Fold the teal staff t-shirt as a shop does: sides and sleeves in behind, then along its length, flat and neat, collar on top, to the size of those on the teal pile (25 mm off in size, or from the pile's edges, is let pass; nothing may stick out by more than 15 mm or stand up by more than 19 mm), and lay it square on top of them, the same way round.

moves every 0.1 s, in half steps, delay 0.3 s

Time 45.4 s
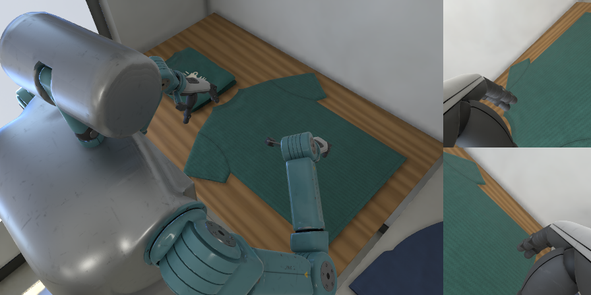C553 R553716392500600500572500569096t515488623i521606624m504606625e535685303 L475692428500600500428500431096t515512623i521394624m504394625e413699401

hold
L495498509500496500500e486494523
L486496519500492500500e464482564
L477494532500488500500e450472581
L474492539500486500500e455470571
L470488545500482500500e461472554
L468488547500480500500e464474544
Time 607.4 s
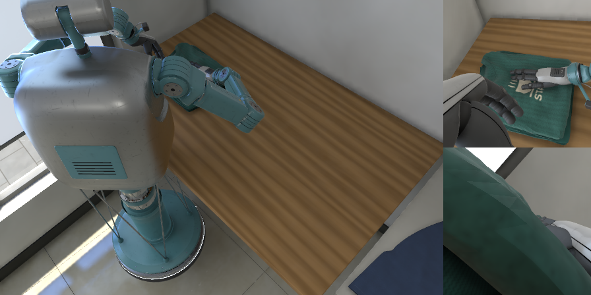C553 R463776546472591530438459567030t556604574i526644596m505654601e510727450 L431713507537586464489466407050t515486624i521421625m504421625e344686522

Ri501499502m499498502
Rt500499501m499499501
Rt500499500i501498502
Rt501499500i500499500m500498501
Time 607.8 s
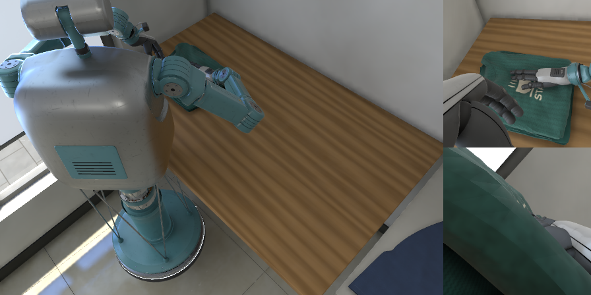C553 R463776546472591530438459567030t554605574i526644596m504654602e510727450 L431713507537586464489466407050t515486624i521421625m504421625e344686522

Rt501499500m500497502
Ri500499501
Rt501500500
Rm500499502
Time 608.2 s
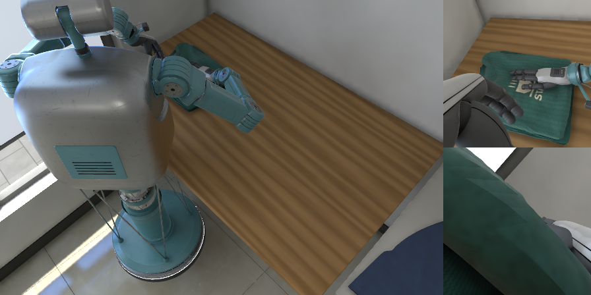C553 R463776546472591530438459567030t555604574i527644596m504653602e510727450 L431713508537586464489466407050t515486624i521421625m504421625e344686522

Rm500498503
Rm500499502
hold
R500504500t501500501m499499502
R500506500
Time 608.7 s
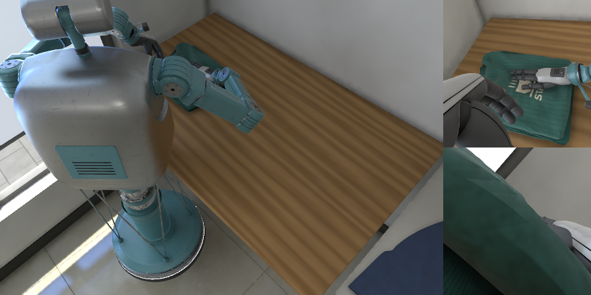C553 R463776546472591530438459567030t555604574i527644597m505653602e510727450 L431713507537586464489466407050t515486624i521421625m504421625e344686522

R500508500i500498502
R500508500t501499500m500498502
R502502498t501500500
R502492496
R501480494
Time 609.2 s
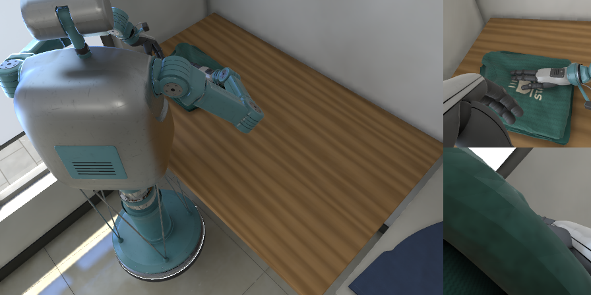C553 R463777546472591530438459567030t556604574i527643597m504654602e510727450 L431713507537586464489466407050t515486624i521421625m504421625e344686522

R499470494500500500500t499500500i500499501
R501464494
R501462494502500502500i500501499m500501499
R499464494
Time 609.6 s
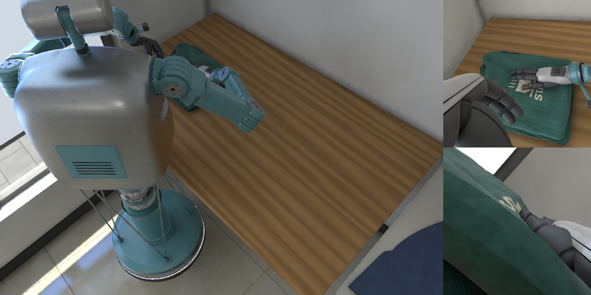C553 R463772545472591530438459567028t556604574i527642598m504652604e512725449 L431713508537586464489466407050t515486624i521421625m504421625e344686522

R500470496
R501480488i500501499
R504492476502500502500
R503500466504500504500
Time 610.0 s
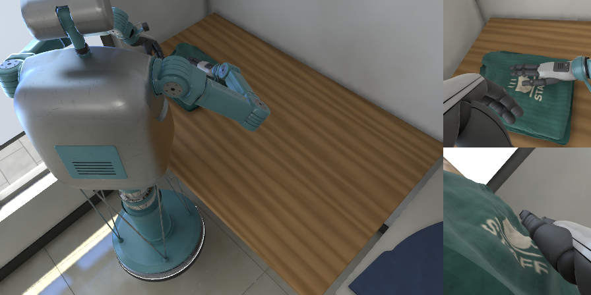C553 R463766544472591531438458567029t555604574i527643597m504653603e515721448 L431713508537586464489466407050t515486624i521421625m504421625e344686522

R504502463504500504500
R503504474502500504500
R501510488
R500516496
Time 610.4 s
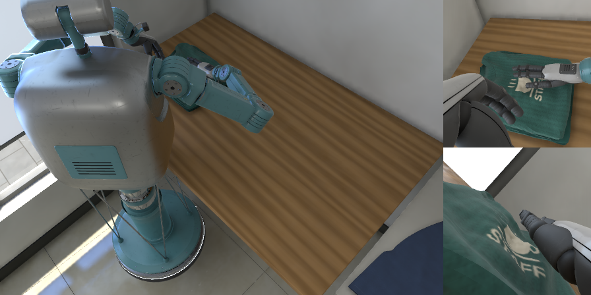C553 R464765538470590533439455566030t555604574i527643597m504653603e517719442 L431713507537586464488466407050t515486624i521421625m504421625e344686522

R500520496
R502520496
R502522498
R500524498
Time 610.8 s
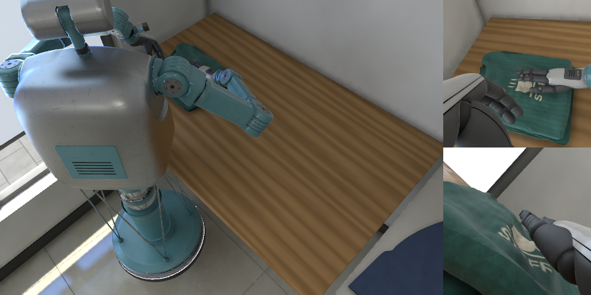C553 R464768536469589533440455566030t555604574i527643597m504653603e516720440 L431713508537586464489466407050t515486624i521421625m504421625e344686522

R500524498
R502524498
R502522498
R502520498
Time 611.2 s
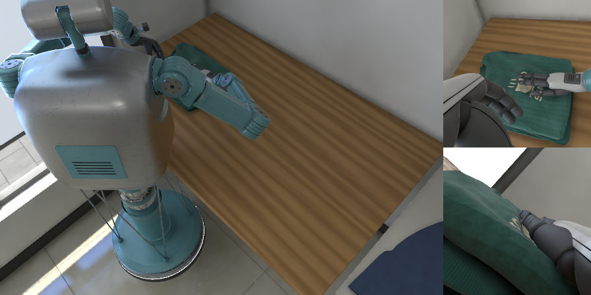C553 R464773536469589533440455566030t555604574i527643597m504653603e514723439 L431713508537586464489466407050t515486624i521421625m504421625e344686522

R500516498
R500510500
R500506500
hold
